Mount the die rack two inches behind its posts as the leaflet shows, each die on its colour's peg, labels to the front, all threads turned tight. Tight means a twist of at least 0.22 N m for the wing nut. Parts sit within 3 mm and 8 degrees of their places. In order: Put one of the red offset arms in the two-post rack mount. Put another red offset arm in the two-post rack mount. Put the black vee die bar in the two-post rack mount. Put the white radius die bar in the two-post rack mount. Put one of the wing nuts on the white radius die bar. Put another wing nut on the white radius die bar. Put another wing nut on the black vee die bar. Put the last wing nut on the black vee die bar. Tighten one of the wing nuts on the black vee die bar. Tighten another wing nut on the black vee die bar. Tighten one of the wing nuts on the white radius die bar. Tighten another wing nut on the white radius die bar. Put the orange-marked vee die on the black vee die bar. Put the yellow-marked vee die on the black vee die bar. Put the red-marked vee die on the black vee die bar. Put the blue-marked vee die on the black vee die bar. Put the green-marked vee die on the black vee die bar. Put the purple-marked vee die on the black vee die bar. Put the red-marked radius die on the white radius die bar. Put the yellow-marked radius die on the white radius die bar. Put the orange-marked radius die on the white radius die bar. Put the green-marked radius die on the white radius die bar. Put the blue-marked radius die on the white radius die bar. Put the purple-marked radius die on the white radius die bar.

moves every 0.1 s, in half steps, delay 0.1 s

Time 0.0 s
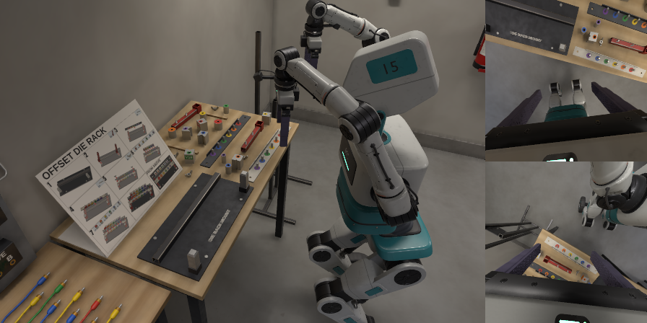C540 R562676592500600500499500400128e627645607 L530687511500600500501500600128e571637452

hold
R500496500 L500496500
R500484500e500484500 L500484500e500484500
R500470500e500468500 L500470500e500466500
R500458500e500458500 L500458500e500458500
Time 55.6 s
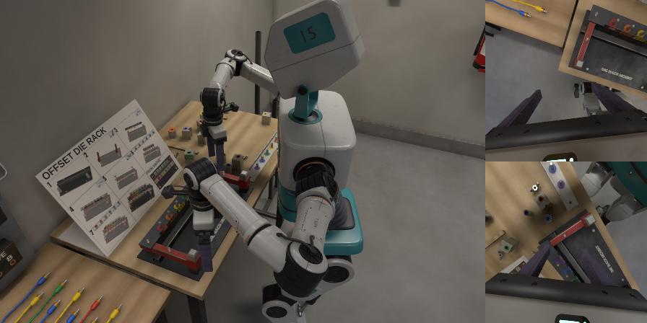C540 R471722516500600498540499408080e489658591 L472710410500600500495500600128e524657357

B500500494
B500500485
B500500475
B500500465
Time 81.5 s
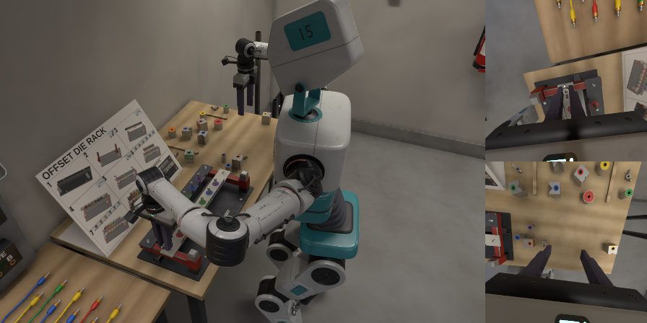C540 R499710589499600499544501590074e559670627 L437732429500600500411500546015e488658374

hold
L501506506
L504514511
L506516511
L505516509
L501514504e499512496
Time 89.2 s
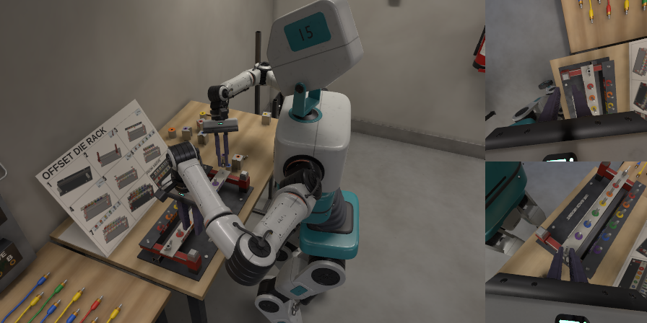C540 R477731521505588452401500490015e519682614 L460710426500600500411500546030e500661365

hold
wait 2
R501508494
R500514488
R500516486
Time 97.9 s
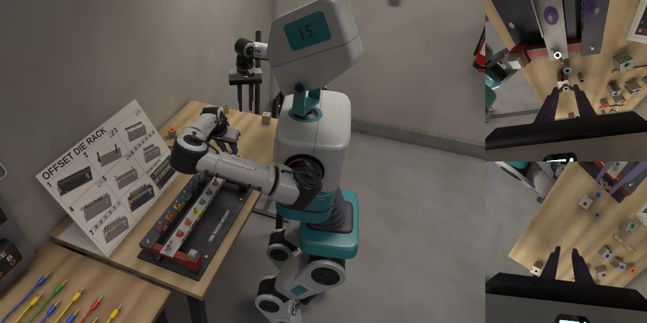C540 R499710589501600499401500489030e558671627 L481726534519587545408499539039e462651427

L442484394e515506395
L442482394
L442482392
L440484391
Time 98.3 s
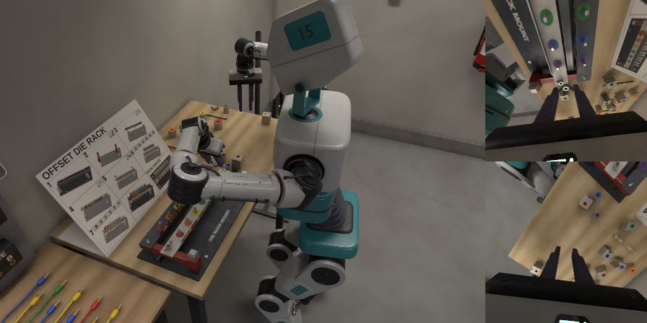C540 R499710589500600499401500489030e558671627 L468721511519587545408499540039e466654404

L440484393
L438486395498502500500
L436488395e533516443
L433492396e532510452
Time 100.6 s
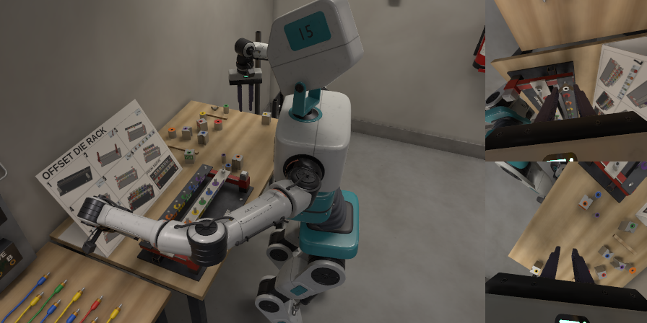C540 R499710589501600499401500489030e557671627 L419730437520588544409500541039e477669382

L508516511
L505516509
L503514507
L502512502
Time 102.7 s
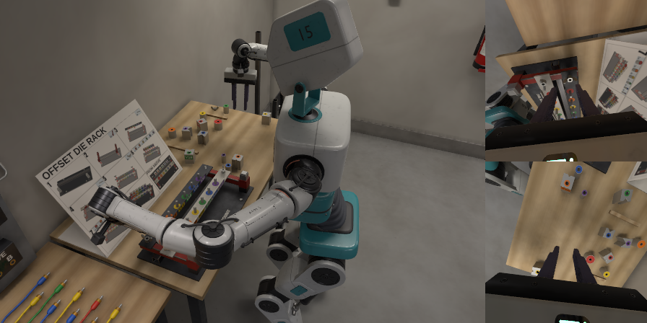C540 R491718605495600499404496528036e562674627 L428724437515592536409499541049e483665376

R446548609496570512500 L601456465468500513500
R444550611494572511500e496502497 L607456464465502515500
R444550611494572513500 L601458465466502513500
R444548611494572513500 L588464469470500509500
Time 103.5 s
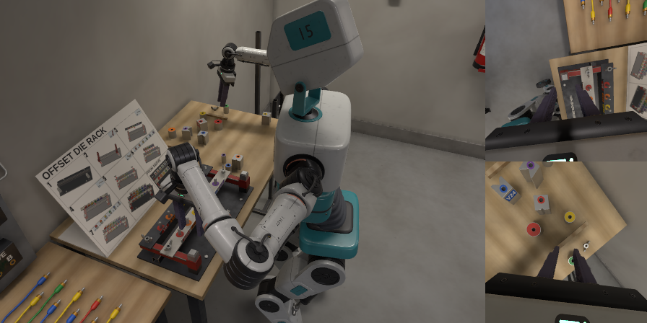C540 R467740653479598498480497598036e551678627 L460710426499600501409499541049e499664365

R468526564495540507500
R478516537497524506500
R487506516499512504500
hold
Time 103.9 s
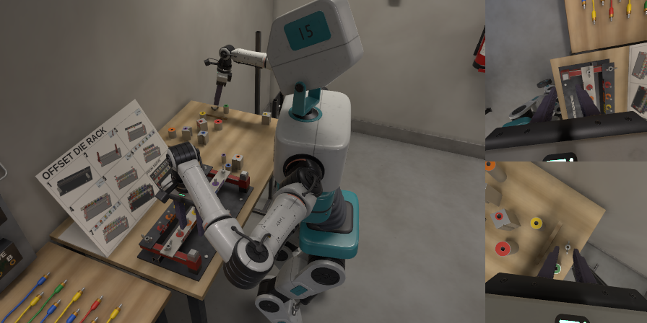C540 R462744662475597499501501600036e544680625 L460710426500600500409500541049e499664365

hold
R500500502
hold
hold
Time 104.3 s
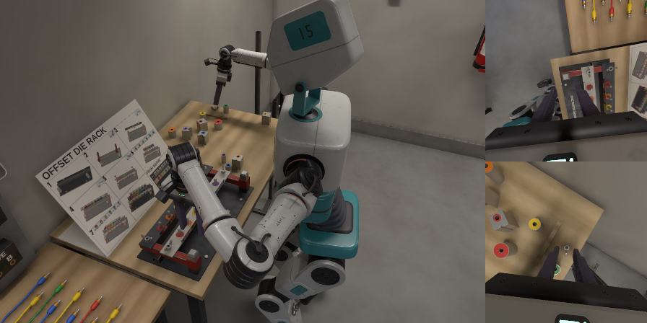C540 R462744663475597500501500600036e544680625 L460710426500600500409500542049e499664365

hold
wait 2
R496510501500502500500
R491522503500504500500
R488536502
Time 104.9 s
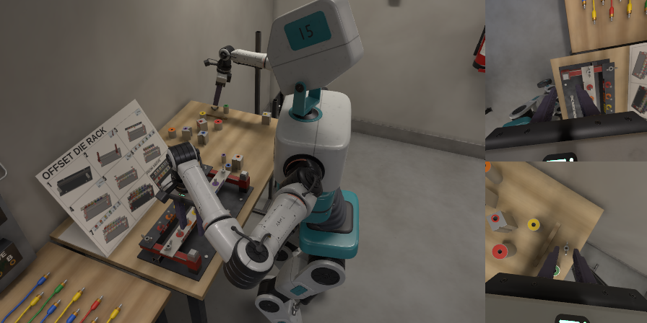C540 R461745663475597500502500600036e544680625 L460710426500600500409500542049e499664365

R488544502500502500500
R490536500
R494524501
R496512499
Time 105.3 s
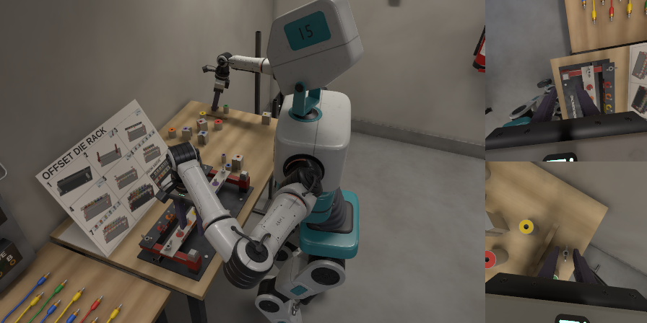C540 R459754663475597500504501600036e540683624 L460710426500600500409500542049e499664365

hold
hold
R502498502500500500464
hold
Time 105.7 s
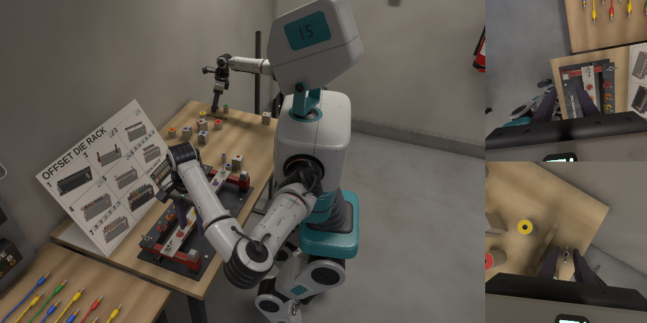C540 R459754663475597500504500600036e540683624 L460710426500600500409500542049e499664365

hold
hold
hold
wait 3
R498488500
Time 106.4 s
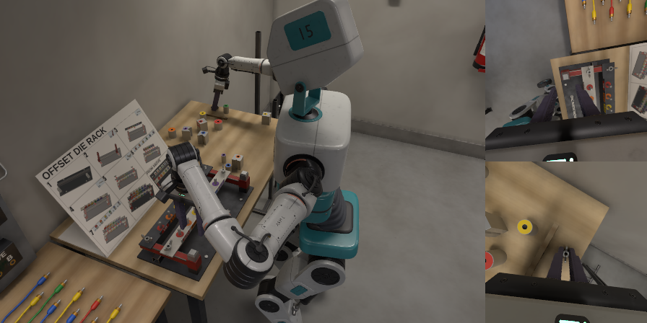C540 R459754663475597500504501600015e539683624 L460710426500600500409500542049e499664365

R499474496
R503468482
R504466464
R504472436500498500500
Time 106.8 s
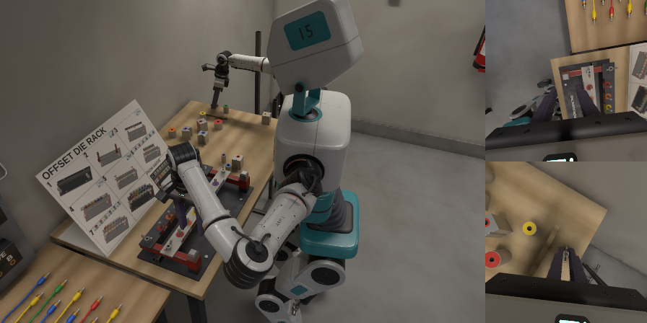C540 R459749660475597501504500600015e543681625 L460710426500600500409500542049e499664365

R505476408
R507478392498498500500e537484510
R508476386498496500500
R509476382
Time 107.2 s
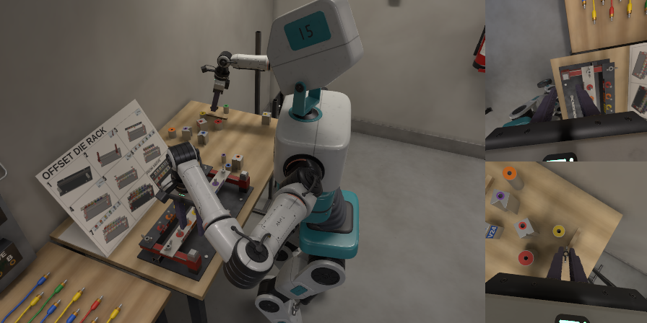C540 R460743640474597501502499600015e552678627 L460711426500600500409500542049e499664365

R507478382
R507478382498496500500
R505478379
R503480379
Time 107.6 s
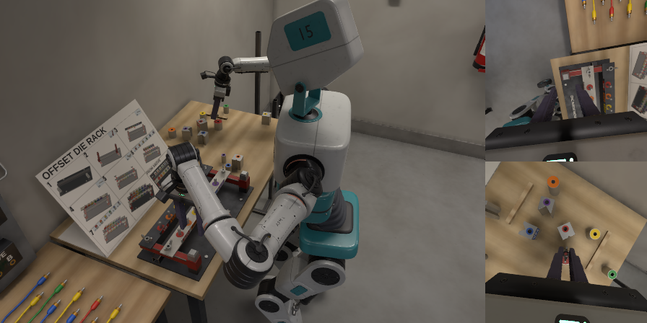C540 R462738614474597501500499600015e553678627 L460710426500600500409500542049e499664365

R503482381498496498500
R503484381e453492492
R501486381498496500500e445492487
R501488381498496500500e434492479
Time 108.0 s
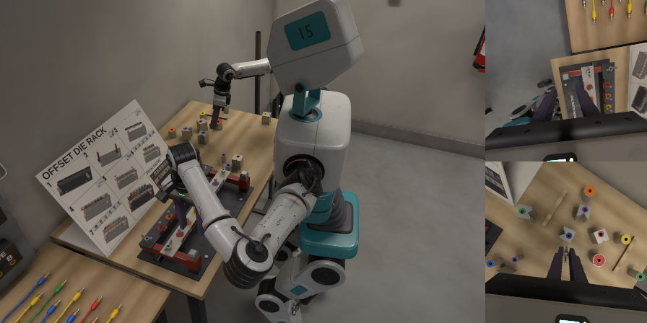C540 R463734587475597500498499600015e543676625 L460710426500600500409500542049e499664365

R499490380498496500500e429492477
R499492380498496500500
R499494380498496500500
R497496380498496500500
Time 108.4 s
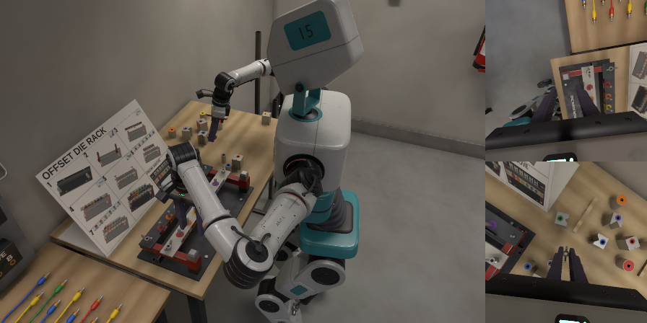C540 R463732560475597499495500600015e525675618 L460710426500600500409500542049e499664365

R494498384498496500500
R494498396e423488437
R496498410500498500500 Le502496500
R498498437
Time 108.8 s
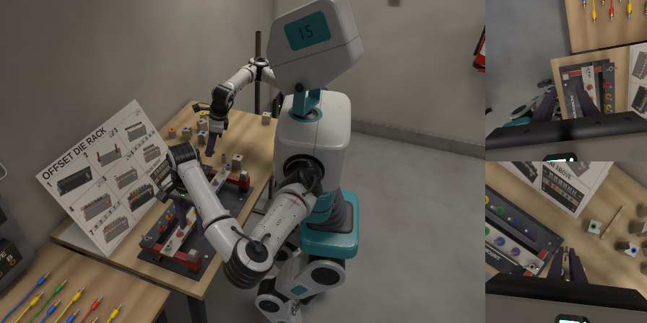C540 R462732536475597498493500600015e507673604 L460711426500600500409500542049e499664365

R498500461498498502500
R499502484
L500500500
hold
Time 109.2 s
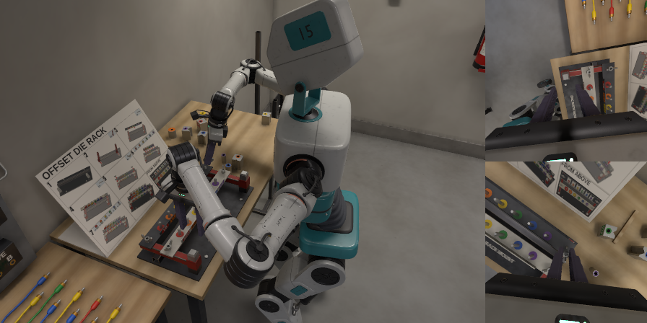C540 R462732528475597498492500600015e504672601 L460710426500600500409500542049e499663365

hold
R500500500
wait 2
R492506501
R486514502
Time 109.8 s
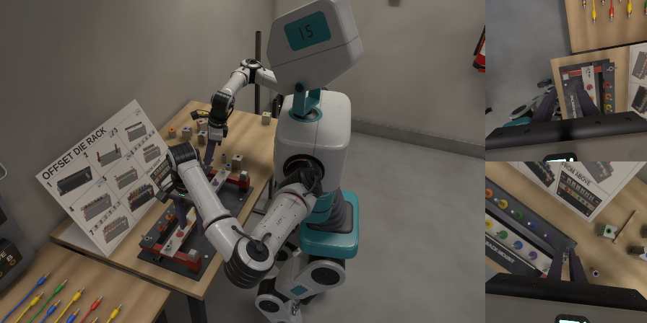C540 R461732529475597497492501600015e504673601 L460710426500600500409500542049e499663365

R486516500
R488516500502500500500
R494514501
R498512500
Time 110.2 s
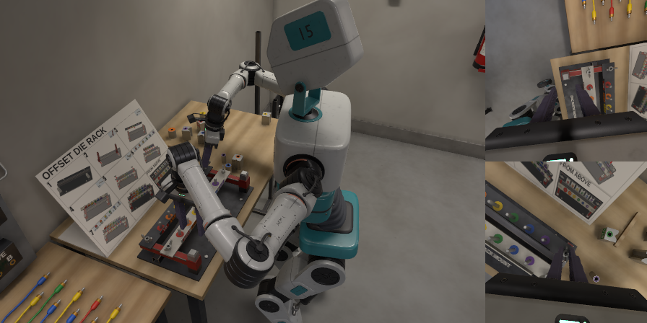C540 R458735529475597498492500600015e503674600 L460710426500600500409500541049e499663365

R500510500
R500506500
R500504500500500498500
hold
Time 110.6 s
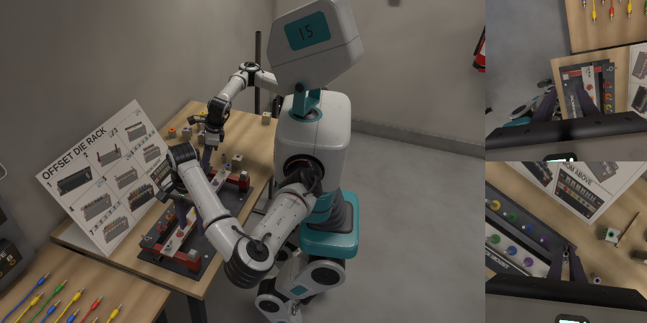C540 R458737529475597498492500600015e503675600 L460710426500600500409500542049e499663365

hold
R502504500500500500515
hold
hold
hold
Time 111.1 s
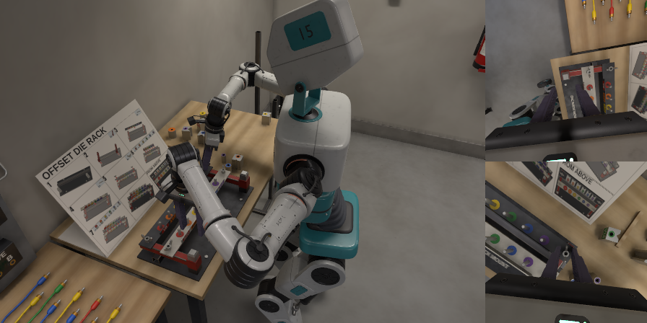C540 R458737529475597498492500600030e503675600 L460710426500600500409500542049e499663365

hold
hold
R498486500 L491504503498494500500
R498472500500498500518 L479510507498484500500
R500460500500496498500 L459520514500470500500
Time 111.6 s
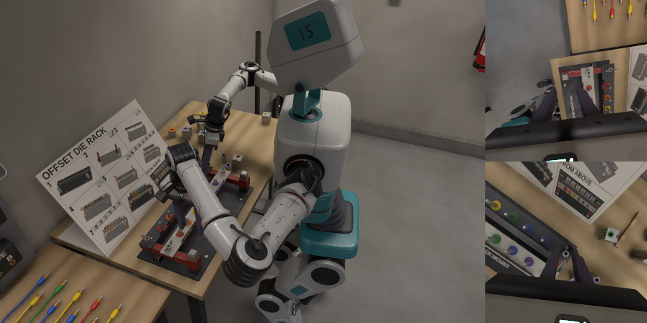C540 R458735529475597498492500600030e503675600 L459711427500600500408500538049e499663365

R502456500502490498500 L440530519502456500500
R500468500506476499500 L423538524500442500500
R500486500511462496500 L412544529500434502500
R500496500513446494500 L408546532500432502500
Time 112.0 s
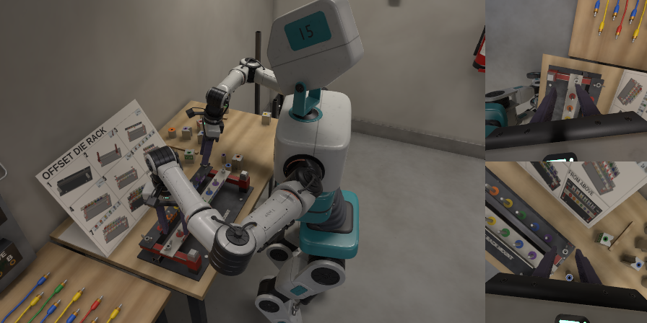C540 R458727529476597498478497598048e503671599 L445718431501600500400501502049e491660371

R502496500513436494500 L408544530500432502500e447488552
R502496500513432494500 L419540528500438502500e453488551
R502496500515428494500 L432532522501450504500
R502498500513428494500 L453524515501466504500
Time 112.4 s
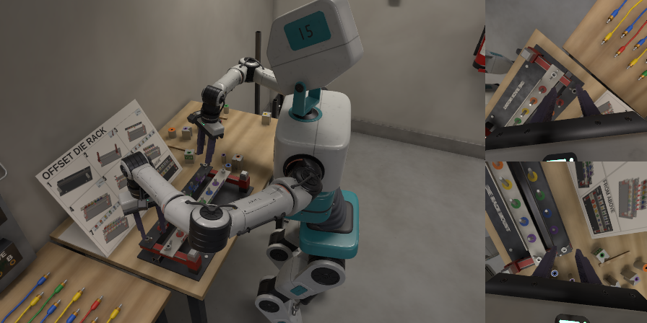C540 R459727529482598498434489575048e502670598 L426728438502600500411501455049e478658383

R502498500511428494500 L472514510500478502500
R502496500511428496500 L485506504
R502496500511428494500 L496502501500498502500
R502496500509428493500
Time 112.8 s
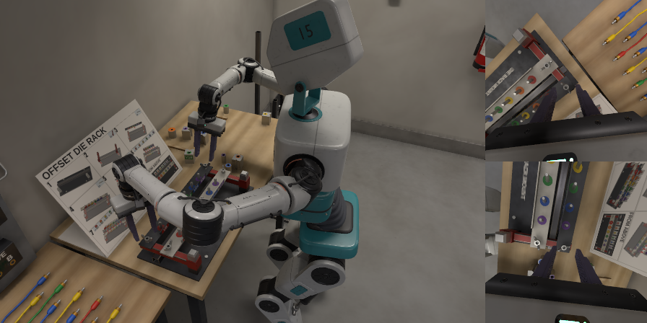C540 R459726529488599499403489520048e501669596 L420730439501600500418500443049e474659388

R502496500507428493500
R502498500507428493500
R500498500507428495500
R500496500505428495500
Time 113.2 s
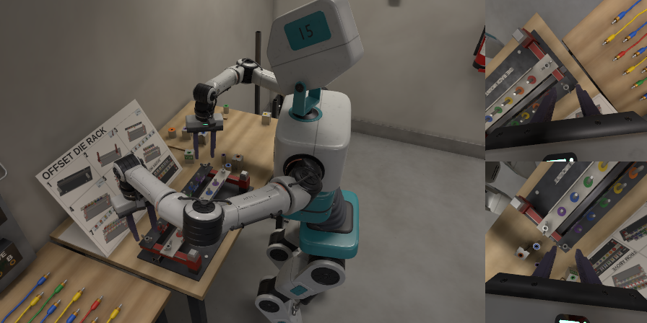C540 R459725529494600499406494465048e500669595 L420730439500600500418500443049e474659387

R502496500505428495500
R502496500505432495500
R502498500503436494500
R502510500501448494500
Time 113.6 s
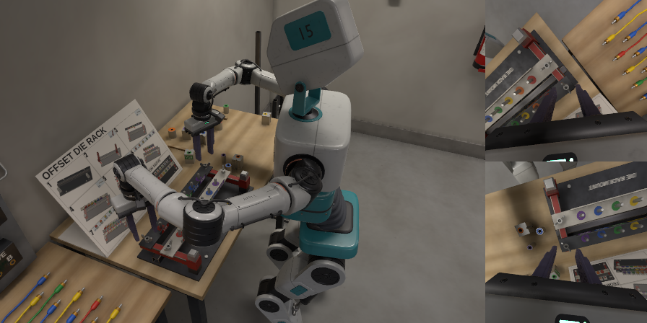C540 R460724529498600500437499422048e498670593 L420730439500600500418500443049e474659387

R500522500501464496500
R500526500500480498500
R500526500500492500500
R500516500
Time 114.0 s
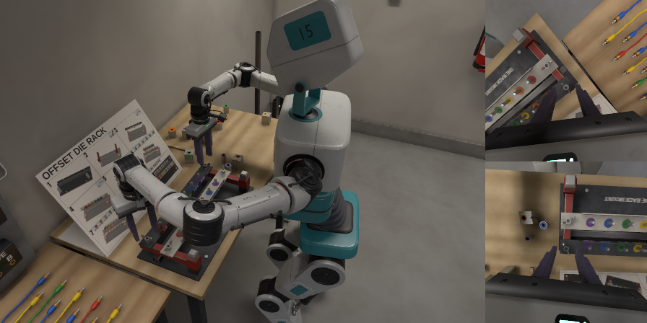C540 R460730529501600500452500412048e498673593 L420730439500600500418500443049e474659387

R500506500
hold
hold
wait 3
R498512500 L500512498500502500500
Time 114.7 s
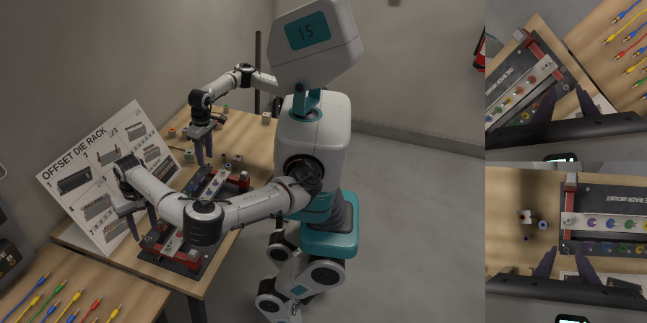C540 R460730529500600500452500412048e498673593 L420730439500600500418500443049e474659387

R498526500 L500526498
R498532500 L500532498500502500500
R498530500500500500460 L500530500502502500460
R500518500500500500460 L500518500502500500460
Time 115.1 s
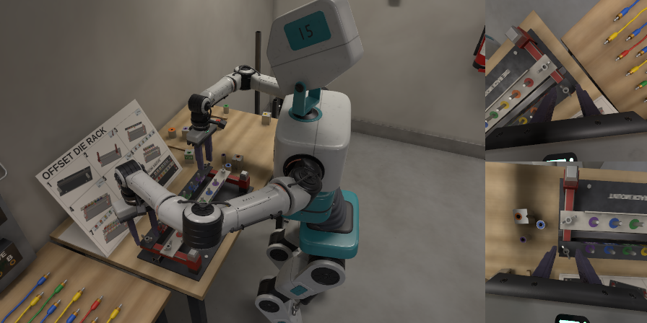C540 R459737529501600500452500412048e498676593 L421737439500600500417500444049e474661387

R500506500500500500460 L500506500500500500460
L500500500500500500462
R500500500500500500465
hold
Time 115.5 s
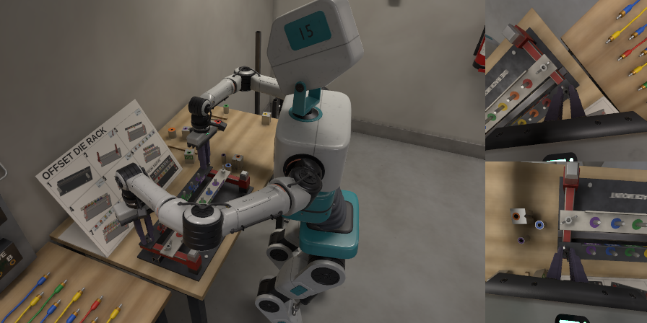C540 R460737529501600500452500412015e498677593 L421737439500600500417500444015e474662387

R500500500500504500500 L500498500500502500500
R500500500500524500500 L500498500500516500500
R500500500500550500500 L500498500500532500500
R500500500500580500500e498492500 L500498500500550500500
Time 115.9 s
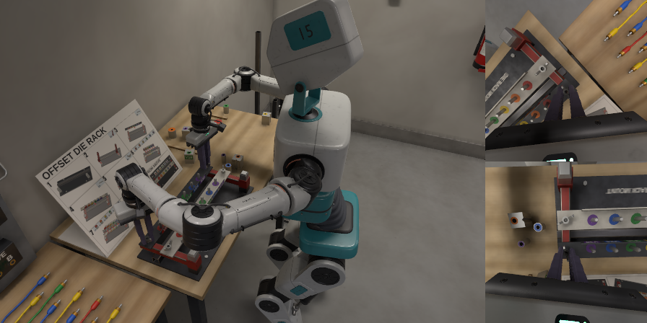C540 R460737529501600500436500423015e498677593 L421737439500600500411500455014e474662387

R500500500500604500500 L500498500500564500500
R500500500500612500500 L500498500500570500500
R500500500500614500500 L500498500500570500500
R500500500500616500500 L500500500500570500500
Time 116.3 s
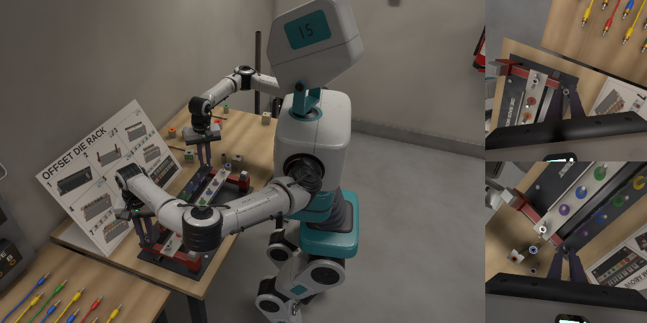C540 R459737529500600500400500496015e498676593 L421737439500600500400500505014e474663386

R500500500500616500500 L500500500500570500500
R500500500500614500500 L500500500500570500500
R500500500500614500500 L500500500500570500500e502498500
R500500500500616500500e500492500 L500500500500572500500e502496500
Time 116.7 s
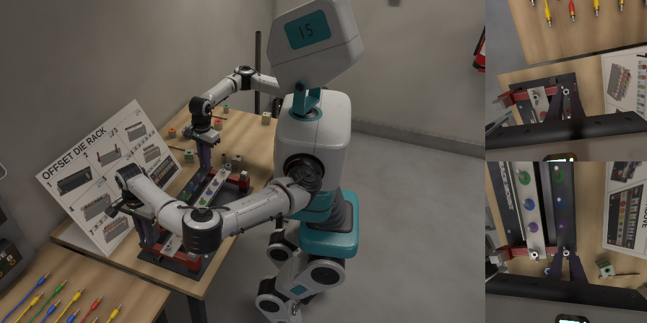C540 R459737529500600500426500567015e498676593 L420737439500600500413500550014e474664386

R500500500498616500500 L502500500500572500500
R500500500500614500500 L502500500500570500500
R500500500500614500500 L502500500500570500500
R500500500498616500500 L502500498500570500500
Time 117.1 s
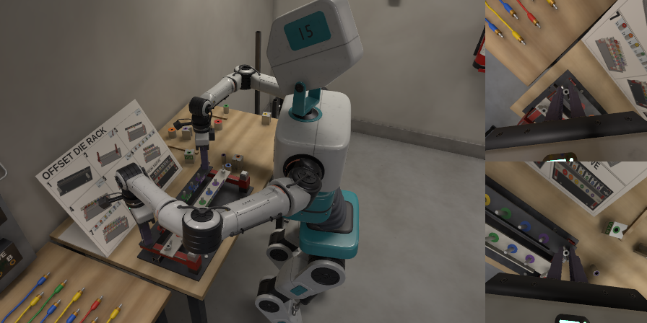C540 R459737529500600500505500600015e498675593 L420737439500600500452500588014e474664386

R500500500500616500500 L502500498500570500500
R500500500500614500500 L502500498500572500500
R500500500500614500500 L502500498500572500500e500498500
R500500500500616500500 L502500498500570500500
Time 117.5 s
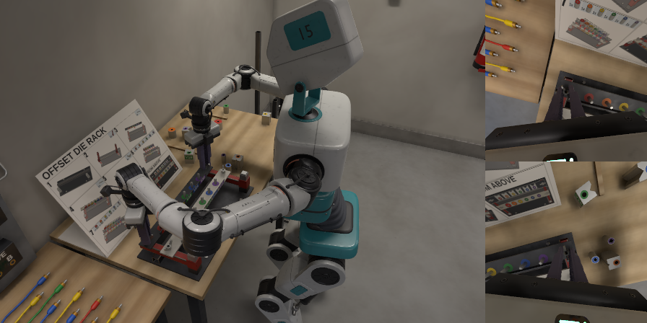C540 R459738529500600500586500550015e498675593 L420738439500600500512500599014e474665386

R500500500500612500500 L502500498500568500500
R500500500500590500500 L502500498500556500500
R500500500500564500500e502492502 L502500498498540500500
R500500500500534500500 L502500498498520500500
